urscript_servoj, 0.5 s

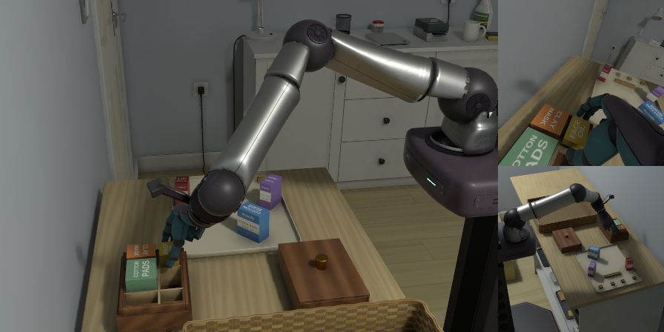R joints 5 72 46 71 -93 81 161, 682 76 77, 38 -1 -93, -2 -100 1, 56, tips 15 11 124, 24 82 125, 6 83 125, -10 41 61, -22 40 54. Torso joints 723. Base. Camera 681 1018 725, -15 -88 -45, -99 16 0
servoj([0.0927, 1.2564, 0.8078, 1.2445, -1.6265, 1.4086, 2.8093])
rq_move(105)
set_thumb([0.015, 0.011, 0.124])
set_index([0.024, 0.082, 0.125])
set_middle([0.006, 0.083, 0.125])
set_ring([-0.010, 0.041, 0.061])
set_little([-0.022, 0.040, 0.054])
set_torso([0.723])
set_base([0.000, 0.000, 0.0000])

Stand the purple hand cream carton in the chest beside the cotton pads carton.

servoj([0.1263, 1.1825, 0.8248, 1.3041, -1.5837, 1.4379, 2.8118])
rq_move(70)
set_thumb([0.015, 0.005, 0.124])
set_index([0.024, 0.089, 0.125])
set_middle([0.006, 0.089, 0.125])
set_ring([-0.010, 0.041, 0.064])
set_little([-0.021, 0.040, 0.059])
